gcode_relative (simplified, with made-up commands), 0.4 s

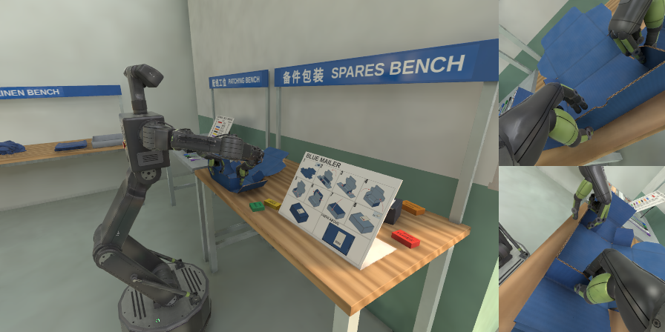R 460 -142 37, -12 5 -99, -1 100 5, 0, tips 15 40 124, 17 51 126, 6 45 63, -10 43 56, -22 42 51. L 397 27 62, 7 0 -100, -100 -2 -7, 33, tips 15 -23 125, 23 -70 126, 6 -71 125, -10 -40 66, -22 -39 60. Base. Camera -119 -1263 543, 47 83 -31, 86 -50 -3

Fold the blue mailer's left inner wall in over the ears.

T1 M100 (thumb) 1.2 0.2 -0.1
T2 G91 G1 X0.0 Y0.0 Z0.0 A0.0 B0.0 C0.0 S14.8
T2 M100 (thumb) 0.1 -6.1 0.0
T2 M100 (index) 0.0 8.0 0.1
T2 M100 (middle) 0.0 7.4 0.4
